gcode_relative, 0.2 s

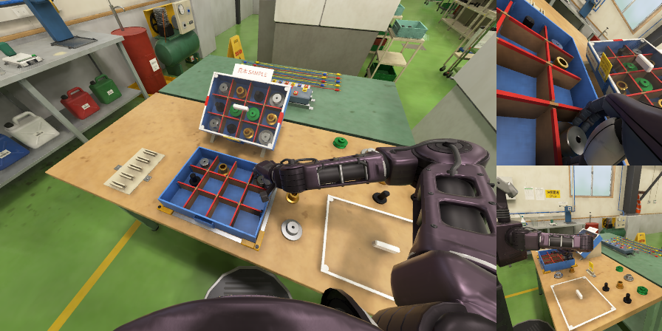R 446 -50 33, 12 1 -99, 86 50 11, 40, tips 12 13 105, 21 65 105, 5 65 105, -8 34 49, -18 33 44. Base. Head 0 52. Camera 126 -2 528, 62 0 -79, 0 -100 0

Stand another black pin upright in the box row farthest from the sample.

G91 G1 X0.6 Y0.2 Z1.6 A0.0 B0.0 C0.0 S40.2
M100 (index) -1.0 -0.1 0.0
M100 (ring) 0.1 -0.1 3.3
M100 (little) 0.3 -0.1 3.0
